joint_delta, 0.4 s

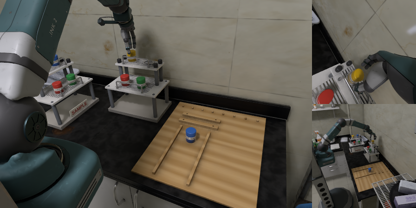R joints -4 44 72 27 -5, 768 61 290, 1 -5 -100, 99 14 0, 60, tips 16 8 124, 25 83 125, 6 84 125. Torso joints 712. Base. Camera -147 -313 601, 81 24 -53, 25 -97 -6

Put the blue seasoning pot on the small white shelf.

R546403629470499505t499499500i499503500m500503499 B500500500
